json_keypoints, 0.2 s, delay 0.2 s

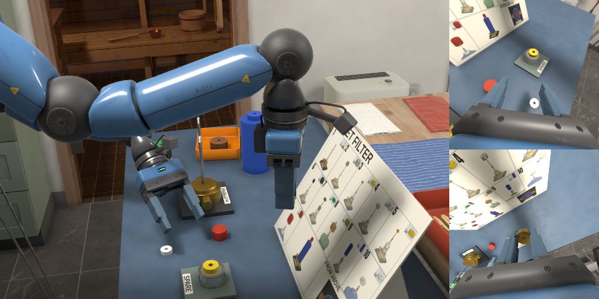R 653 -260 237, 0 0 -100, -25 -97 0, 27. L 479 -40 69, 40 -68 -62, -86 -50 0, 66. Base. Camera 527 -1035 695, 4 90 -43, 100 -7 -5
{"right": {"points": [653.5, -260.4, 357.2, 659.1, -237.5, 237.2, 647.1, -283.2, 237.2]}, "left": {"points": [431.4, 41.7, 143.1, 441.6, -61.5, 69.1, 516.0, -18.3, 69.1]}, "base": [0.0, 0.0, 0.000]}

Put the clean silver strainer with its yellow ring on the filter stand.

{"right": {"points": [653.6, -260.5, 357.3, 658.2, -241.3, 237.3, 648.2, -279.4, 237.3]}, "left": {"points": [468.2, -38.4, 142.9, 473.0, -142.1, 68.8, 549.6, -102.9, 68.8]}}
